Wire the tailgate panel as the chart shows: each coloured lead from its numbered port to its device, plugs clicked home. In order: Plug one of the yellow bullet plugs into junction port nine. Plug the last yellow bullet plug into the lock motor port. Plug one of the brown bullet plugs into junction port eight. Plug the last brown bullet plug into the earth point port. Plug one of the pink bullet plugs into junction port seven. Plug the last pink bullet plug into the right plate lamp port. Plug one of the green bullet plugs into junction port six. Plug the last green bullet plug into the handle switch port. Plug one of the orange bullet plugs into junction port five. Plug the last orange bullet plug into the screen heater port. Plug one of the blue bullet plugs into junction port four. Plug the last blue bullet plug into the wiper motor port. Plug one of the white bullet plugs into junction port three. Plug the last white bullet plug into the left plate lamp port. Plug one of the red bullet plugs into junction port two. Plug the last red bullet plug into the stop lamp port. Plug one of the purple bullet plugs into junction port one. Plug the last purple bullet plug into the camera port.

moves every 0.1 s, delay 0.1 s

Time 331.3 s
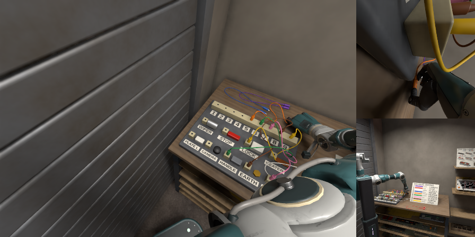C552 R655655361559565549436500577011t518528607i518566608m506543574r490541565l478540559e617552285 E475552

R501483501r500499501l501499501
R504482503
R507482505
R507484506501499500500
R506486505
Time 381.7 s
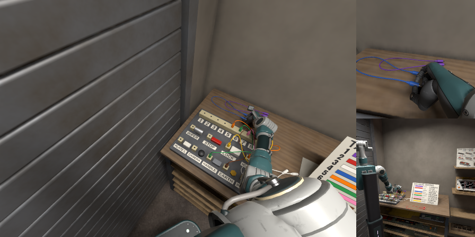C552 R603682391463585537571500571001t518535606i519556608m507545563r490542557l478542551e566628282 E475552

R490454506499498499500t501507497i501492496m500501499
R486449510498498498500t501509495i501491495r499501499
R482446513497498497500t501511494i502489494
R481447514496497496500t502513493i503488493l500499500
R481447514496497496500t502514492i503486491
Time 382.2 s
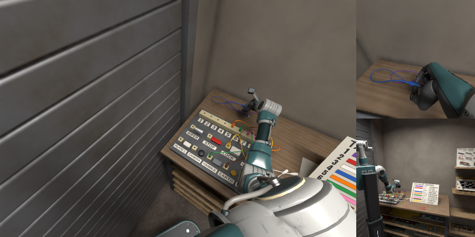C552 R596657397466588532568500573001t518534606i518556608m507545562r490543555l478542551e565627286 E475552

R482447513497497497500t502516491i503485490
R482447512497497497500t502517490i503484489
R483447512497497497500
R484446511497498496500i503484489
R486445510497498496500
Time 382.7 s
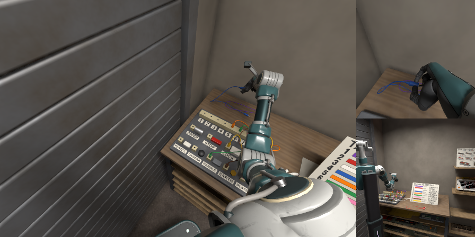C552 R588630404470592526565500576001t518535606i519556608m507545562r489543555l478542551e565619298 E475552

R488445508497498497500
R489444507497498497500
R490444505497498497500
R492443504498498497500
R493443504498497497500
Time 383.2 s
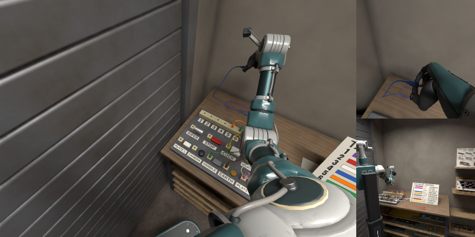C552 R583602408475595520563500578001t518535606i519556608m507545562r489543555l478542551e567605312 E475552

R493444504497497497500t502515491i503485491
R492444504497498497500t502511494i502489494
R492444503498498497500t501507496i501493496
R492443503498498497500
R493444504498498497500
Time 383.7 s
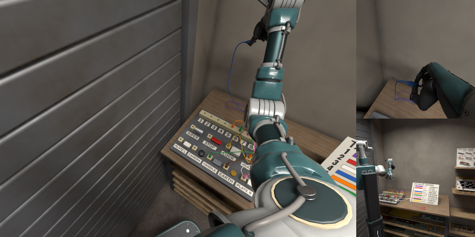C552 R579573410480597515560500580002t518534606i518556608m507545562r489543555l478542551e567585325 E475552

R493447504498499497500
R494451503499499498500
R494456502499499498500
R495463501499498498500
R495472501
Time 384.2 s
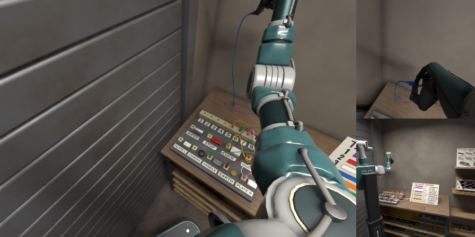C552 R577549413484598511558500582002t518534606i518557608m507545562r489543555l478542551e564563332 E475552

R497479500500499499500
R498486499500500499500
R498492499
hold
R499498498
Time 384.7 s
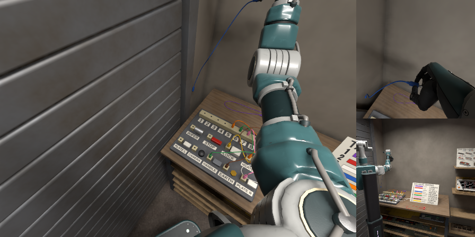C552 R576543413485598510557500582002t518534606i518557608m507545562r489543555l478542551e562556332 E475552

hold
hold
hold
hold
R499500497
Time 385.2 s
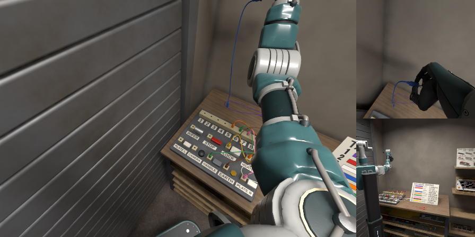C552 R576543413485598510557500582002t518534606i518557608m507545562r489543555l478542551e562556332 E475552

R499500496
hold
hold
hold
hold
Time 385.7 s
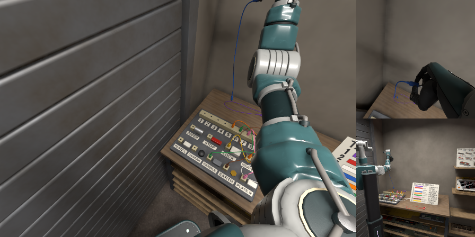C552 R576543413485598510557500582002t518534606i518557608m507545562r489543555l478542551e562557332 E475552

hold
hold
hold
hold
hold
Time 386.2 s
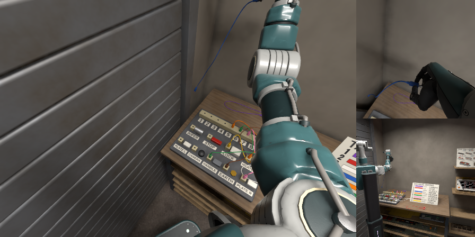C552 R576543413485598510557500582002t518534606i518557608m507545562r489543555l478542551e562557332 E475552

hold
hold
hold
hold
hold
